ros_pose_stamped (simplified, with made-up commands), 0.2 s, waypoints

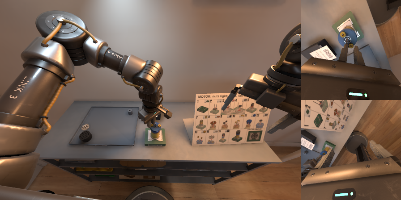R 360 -268 339, 0 0 -100, -64 -77 0, 110. L 433 39 144, 0 0 -100, -75 66 0, 18. Base. Camera 133 8 588, 73 8 -67, 11 -99 0
right_pose: {position: {x: 0.3597, y: -0.2675, z: 0.3394}, orientation: {x: -0.941, y: 0.337, z: 0.000, w: 0.000}}
right_gripper: {position: 0.1100}
left_pose: {position: {x: 0.4335, y: 0.0387, z: 0.1444}, orientation: {x: -0.412, y: 0.911, z: -0.002, w: 0.001}}
left_gripper: {position: 0.0184}
base: {forward: 0.0000, left: 0.0000, turn_left: 0.000}

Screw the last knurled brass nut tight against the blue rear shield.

right_pose: {position: {x: 0.3594, y: -0.2672, z: 0.3396}, orientation: {x: -0.941, y: 0.337, z: 0.000, w: 0.000}}
left_pose: {position: {x: 0.4332, y: 0.0390, z: 0.1443}, orientation: {x: -0.412, y: 0.911, z: -0.002, w: 0.001}}
left_gripper: {position: 0.0280}
